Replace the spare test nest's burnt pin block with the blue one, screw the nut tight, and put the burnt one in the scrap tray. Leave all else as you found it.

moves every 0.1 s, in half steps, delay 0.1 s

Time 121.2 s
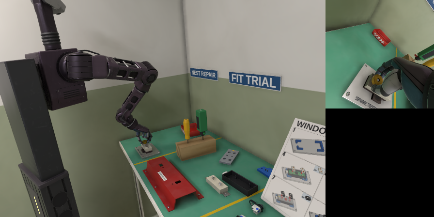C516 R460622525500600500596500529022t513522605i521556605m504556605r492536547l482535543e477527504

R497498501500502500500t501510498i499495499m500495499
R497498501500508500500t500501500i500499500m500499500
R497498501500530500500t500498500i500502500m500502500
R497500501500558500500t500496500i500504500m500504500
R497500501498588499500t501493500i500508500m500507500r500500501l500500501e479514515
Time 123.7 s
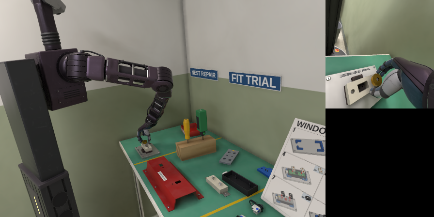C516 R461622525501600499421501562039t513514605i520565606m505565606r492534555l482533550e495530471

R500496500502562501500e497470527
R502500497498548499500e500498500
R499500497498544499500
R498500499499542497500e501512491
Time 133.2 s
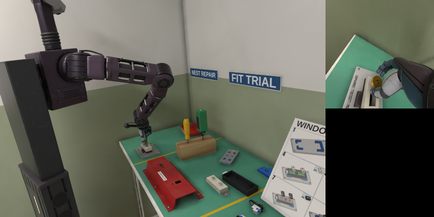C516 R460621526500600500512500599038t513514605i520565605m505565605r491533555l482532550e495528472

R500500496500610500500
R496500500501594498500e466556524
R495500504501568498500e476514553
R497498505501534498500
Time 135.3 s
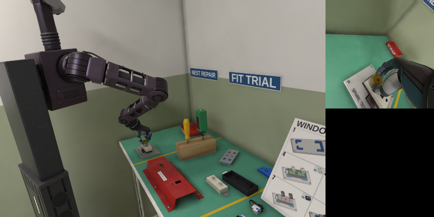C516 R460622525500600500572500569023t513522604i520558605m505557605r492534552l482533547e489542473

R498498503500386500500m500493498r500500498
R498498503500380500500
R496498502502380501500r500500498l500500498e516440512
R496498502502378501500
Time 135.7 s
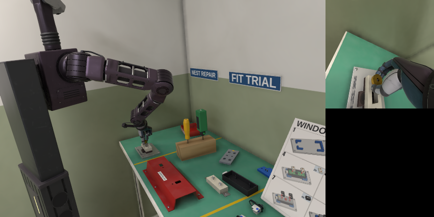C516 R460622525500600500508500600023t513521604i520557605m505556605r492534550l483533546e495532467

R496498502500380500500
R497498501500380500500
R497498501500380500500t500518495r500501499l500501499
R494498501500380500500e478516547
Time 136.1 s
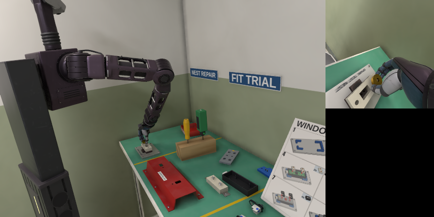C516 R460622525500600501431499573023t513521604i520557605m505556605r492533549l482533544e495524475

R494498501498382499500e474538538
R496500500498380499500e468550536
R498500499498380499500t499518495m500494498r500501499l500501499
R498500499498380499500
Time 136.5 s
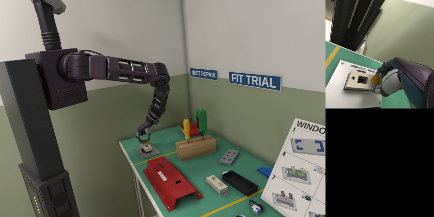C516 R460622525499600501400499498023t513521604i520557605m505556605r492534548l482534543e490529484

R496500500499380497500
R496500500499382497500
R496500500500382500500r499501500
R496500500500380500500
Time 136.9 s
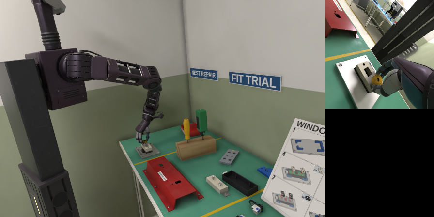C516 R460622525500600500434500425023t512522604i520557605m505557605r492535547l482535542e480532498

R496500500501380498500
R497498498499380497500
R497500498499382497500
R498500499500382500500e483484520
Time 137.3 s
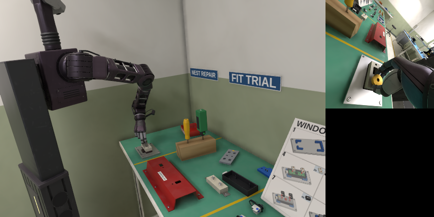C516 R460621525500600500512500401023t511522604i520557605m505557605r491536547l482535542e472529508

R498500499500382500500e497490505
R498500499500382500500e507492497
R498500499501382498500e510490495
R498500499501384498500e514488492
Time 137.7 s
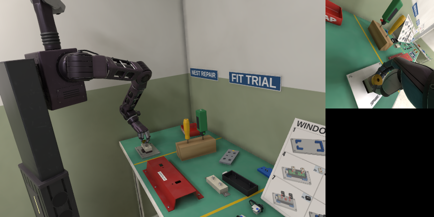C516 R460621525500600499582500443023t511522604i520557605m505557605r491536547l482535542e470526510

R498500499500392500500e524498480
R498500499502408501500e538504465
R498500499502432501500e538508462
R497500501502466501500t502517495
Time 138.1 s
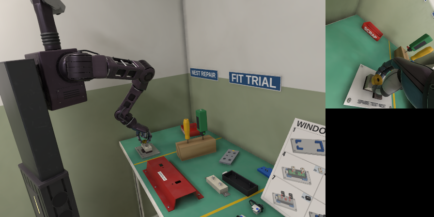C516 R460621525500600499599500515023t512522604i520557605m505557605r491536547l482535542e474525506

hold
hold
hold
hold
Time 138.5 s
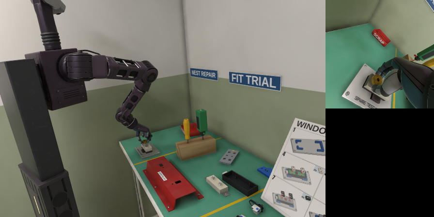C516 R460621525500600500596500530023t512522604i520557605m505557605r491536547l482535542e477526504

R497500501500502500500t501510498i499495499m500496499
R497500501500508500500t500501500i500499500m500499500
R497500501500530500500t500498500i500502500m500502500
R497500501500556500500t500496500i500504500m500504500
R500500500498582499500t501493500i500507500m500507500r500500501l500500501e482512514
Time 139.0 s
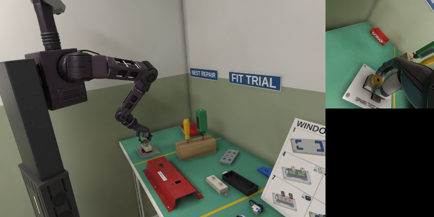C516 R460621525500600500598500521026t511520605i520558605m505558606r491536547l482535542e477527504

R500500500498600499500i500506500m500506500l500499503e473504524
R497498501500610500500t501496500i500503500m500504500r500498505l501498505e473502524
R496498502500610500500m500501500r500499503l500499503e483506513
R497498501500612500500r501498504l501498503e493510503
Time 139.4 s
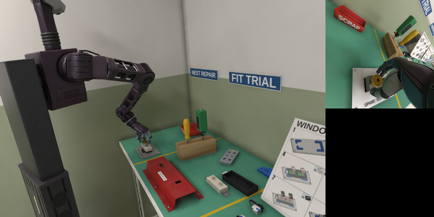C516 R460621525500600500591500458039t512514605i520565605m505565606r491535549l482534545e473528507

R498500499500610500500r501499503l501499502e499512497
R498500499500612500500l501499502
R498498499499612502500r500500502e513518482
R498498499499610502500l500500501
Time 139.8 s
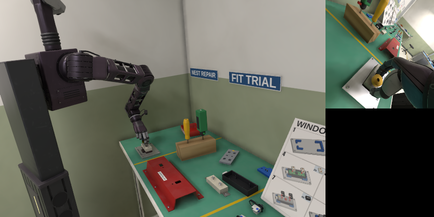C516 R460621525500600501534500406039t513514605i520565605m505565606r492533554l482532548e472531506

R500498500500608500500r499500501
R500500500500610500500l500500501
R498500499500610500500r500500501
R498500499499608502500
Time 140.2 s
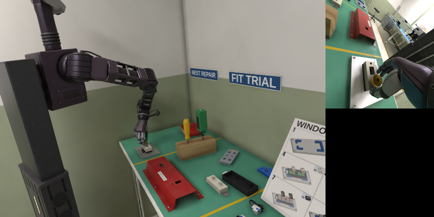C516 R460621525500600500458500409039t513514605i520565605m505565606r491533555l482532549e477534499

R498500499502608501500
R498500499502610501500
R498498499502610501500
R498498499500610500500e541488419
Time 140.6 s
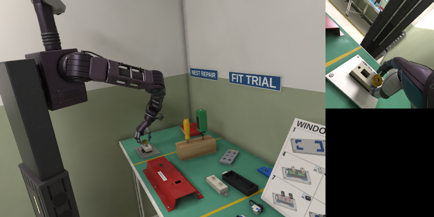C516 R460622525500600500406500465039t513514605i520565605m505565606r492533555l482532550e486536486

R497498498500608500500
R496498500503592499500
R496498500503574499500
R496498500502542501500
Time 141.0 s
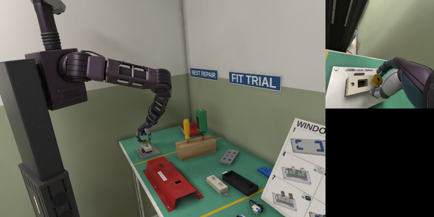C516 R461621525500600499407500537039t513514605i520565605m505565606r492533555l482532550e493533472

hold
hold
R497500498501500498500
hold
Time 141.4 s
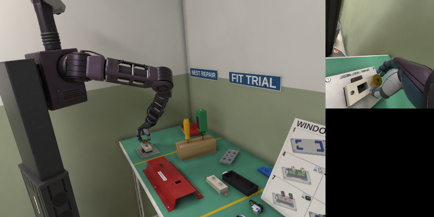C516 R460621525499600500416500554039t513514605i520565605m505565606r492533555l482532550e494531469

R498498499500500500500
R497498501t500512500i500488500m500488500
R497500501
Rt500512500i500489500m500489500
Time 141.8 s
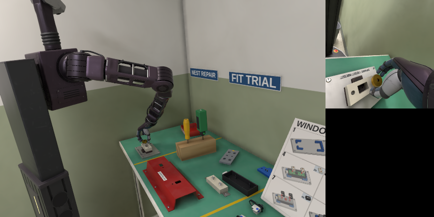C516 R460621525500600500416500555035t513515605i520563605m505563606r492533555l482532550e495531469

Rt500505499i500498499m500499499
Rt501512496i499496498m500497497r500500498l500501498
Rt502516494i499494497m500495496l501500498
R497500501500484500500t501512496i499495498m500495497r500500497l501500498
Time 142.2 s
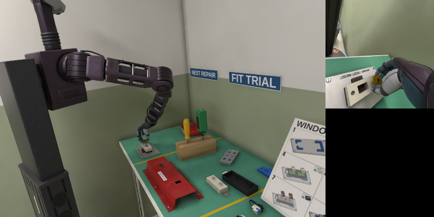C516 R460621525500600500416500554023t513521605i520557605m505557605r492533554l482533549e495531469

R497500501500458500500t501513497i499492498m500493498l501500498
R496500500501430498500r500500498
R496500500501406498500r500500498l500500498
R497500501500392500500
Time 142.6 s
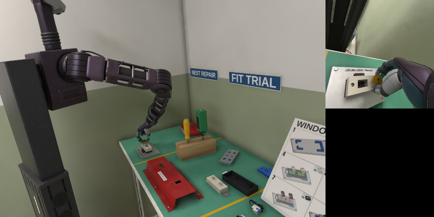C516 R460622525500600501403500523023t513521604i520557605m505556605r492533552l483533547e493534472

R497500501498386499500t501516496m500493498r500500498l500500498
R496500500498386499500t501517495i499491498m500492498r500500498
R497500498499386497500t501519494i498490498m500492497r500500498l500501498e453494584
R497500498499386497500r500501498
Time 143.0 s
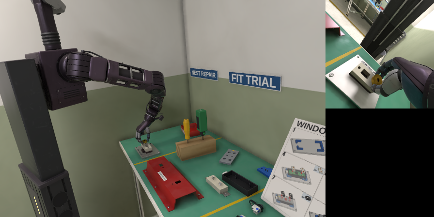C516 R460621525499600500415500447022t513521604i520556605m505556605r492533550l482533545e485536487

R498500499499386497500
R498500499498394499500l500501499
R498500499500412500500
R497498501501420498500r499501499
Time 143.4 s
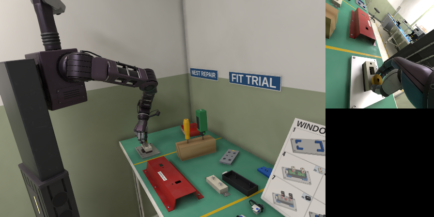C516 R460621525499600500475500403022t513521604i520557605m505556605r492534548l482534543e477535500

R498496499501422498500
R498494499501420498500t500517496i499491498m500493498l500501500
R497490501500418500500t500519494i499490497m500492497r500501499e483470527
R497486501498422499500
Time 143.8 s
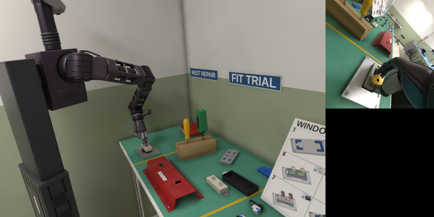C516 R460621525500600500530500405022t513521604i520557606m505556605r491535547l482535543e473531505

R497484501498428499500
R497486498500438500500t502519494r500501500
R498486499501448498500
R498490499501466498500
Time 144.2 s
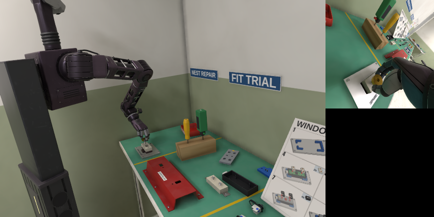C516 R460618525500600500571500430022t512522604i520556605m505556605r492536547l482535543e471525509

R497496501500484500500
Rt502516496i499492498m500493498
Rt502513497i499493498m501494498
R498498499
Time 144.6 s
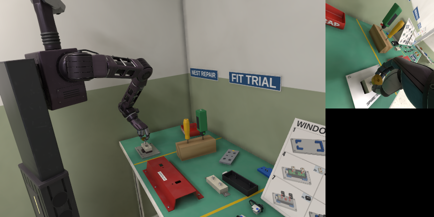C516 R460617525500600500579500439022t512522604i520557605m505557605r492536547l482535543e471523510

R498498499500504500500
R498498503500520500500
R499500509500542500500
R499500516500570500500
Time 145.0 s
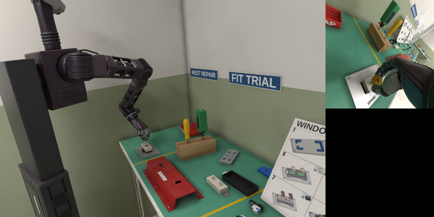C516 R460617525500600500573500432023t512521605i521556605m506556605r492536547l482535543e471523510

R499500521500592500500t502516496i498492498m499493498e498522496
R500500523500606500500t503518495i498491498e496520500
R500500523500610500500t503520494m499491497e498518496
R500498523500610500500i498490497e505520489
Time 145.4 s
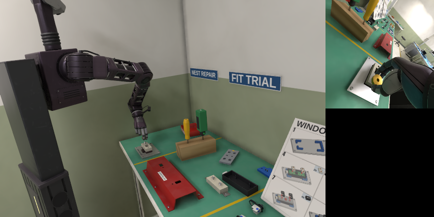C516 R461617530500600500516500401023t513522605i520557606m505556606r492536547l482535543e471527509

R500500523500612500500t502519494e512524481
R501500524500612500500
R501500524500612500500
R501500522502610501500
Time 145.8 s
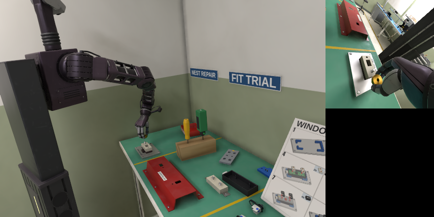C516 R461617535500600499441499419022t514522605i520557605m504556606r492536547l482535543e472532506

R501500522502610501500
R500498523501612498500
R500498523500612500500t500518494
R500498523502614501500
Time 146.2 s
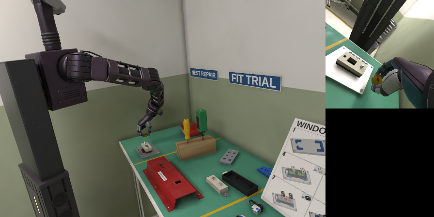C516 R461618539500600499401500484022t514522605i519557605m504556606r492536547l482535543e480533496

R498500522503610499500
R498498522501610498500e532466464
R495498523502612501500e520454491
R494498525502612501500
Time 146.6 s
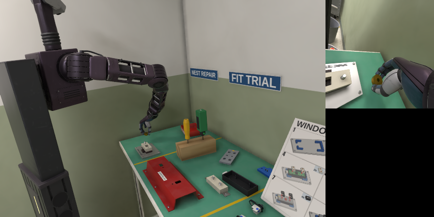C516 R462618544500600499419501559022t512522604i519557605m504556606r492536547l482535543e489530486

R494500525502610501500
R496508521503602499500e474468552
R500520514501594498500e477506533
R500538507499580497500e482546510
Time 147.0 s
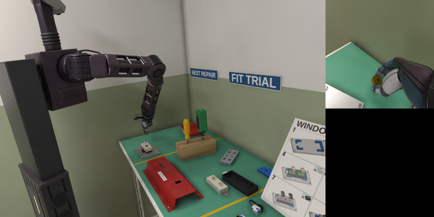C516 R462619550499600501481499598022t512522604i519557605m504556606r492536547l482535543e487520493

R497558501498558496500e485576490
R495562497499536497500e485578486
R495548497499520497500e488560485
R496524500501510498500e493534489
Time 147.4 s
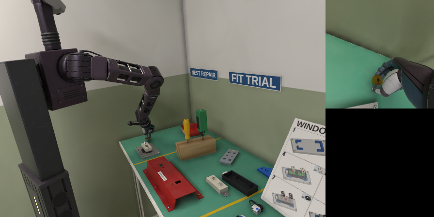C516 R462630550500600500519500598022t512522604i519557605m504556606r492536547l482535543e483532493

R496508500t501513497i500493498m501494498
hold
hold
hold
